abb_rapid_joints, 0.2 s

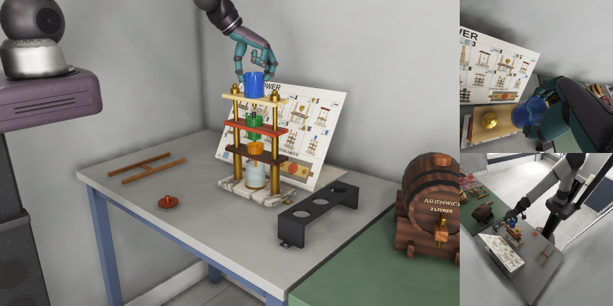R joints -15 32 -28 111 -9 6 32, 554 -101 335, -1 -2 -100, 87 -49 0, 48, tips 15 13 124, 24 77 125, 6 77 125, -10 42 56, -22 42 51. Torso joints 859. Base. Camera -166 -886 526, 58 73 -36, 77 -64 -4
MoveAbsJ [-15.2,31.7,-28.4,111.4,-9.0,6.1,32.5], vmax, fine, tool0;
g_MoveTo 48.5;
Set_thumb [15.4,13.4,124.5];
Set_index [24.2,77.1,125.3];
Set_middle [6.2,76.7,125.2];
Set_ring [-9.9,42.0,56.4];
Set_little [-22.0,41.7,51.2];
Set_torso [858.9];
Set_base [0.0,0.0,0.0];

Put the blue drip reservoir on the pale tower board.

MoveAbsJ [-15.3,31.5,-28.4,111.5,-9.0,6.3,32.5], vmax, fine, tool0;
g_MoveTo 36.1;
Set_thumb [15.4,12.3,125.0];
Set_index [24.2,77.7,125.3];
Set_middle [6.2,77.2,125.2];
Set_ring [-10.0,41.8,56.9];
Set_little [-21.5,41.3,52.0];
Set_base [0.0,-0.2,0.0];
